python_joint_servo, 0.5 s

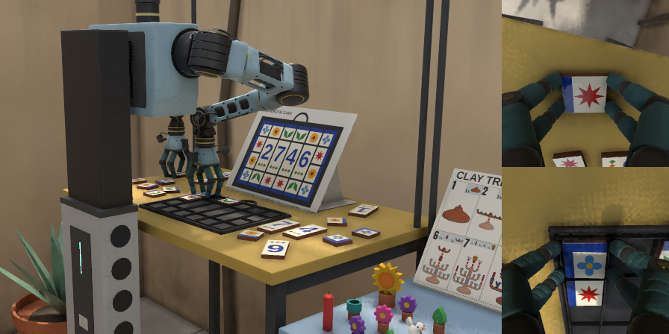R joints 75 7 -114 110 -114 72 19, 261 33 23, 0 0 -100, 2 -100 0, 51, tips 19 -33 131, 19 34 131, -19 33 131, -19 -32 131. L joints 44 74 -73 107 -111 67 46, 387 354 15, 0 0 -100, 98 18 0, 46, tips 19 30 131, 19 -33 131, -19 -32 131, -19 31 131. Torso joints 791. Base. Camera -869 -1414 442, 66 73 -19, 74 -67 1
right.servo_j([1.314, 0.128, -1.987, 1.927, -1.986, 1.259, 0.333])
right.gripper.move(0.051)
right.move_thumb(0.019, -0.033, 0.131)
right.move_index(0.019, 0.034, 0.131)
right.move_middle(-0.019, 0.033, 0.131)
right.move_ring(-0.019, -0.032, 0.131)
left.servo_j([0.768, 1.297, -1.283, 1.876, -1.935, 1.172, 0.808])
left.gripper.move(0.046)
left.move_thumb(0.019, 0.030, 0.131)
left.move_index(0.019, -0.033, 0.131)
left.move_middle(-0.019, -0.032, 0.131)
left.move_ring(-0.019, 0.031, 0.131)
torso.move(0.791)
base.move(0.000, 0.000, 0.000)

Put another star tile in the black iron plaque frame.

right.servo_j([1.375, 0.337, -1.953, 2.105, -1.972, 1.293, 0.490])
right.gripper.move(0.062)
right.move_thumb(0.019, -0.039, 0.131)
right.move_index(0.019, 0.039, 0.131)
right.move_middle(-0.019, 0.038, 0.131)
right.move_ring(-0.019, -0.039, 0.131)
left.servo_j([0.766, 1.295, -1.284, 1.875, -1.939, 1.170, 0.810])
left.gripper.move(0.030)
left.move_thumb(0.019, 0.021, 0.129)
left.move_index(0.019, -0.015, 0.127)
left.move_middle(-0.019, -0.015, 0.127)
left.move_ring(-0.019, 0.015, 0.127)
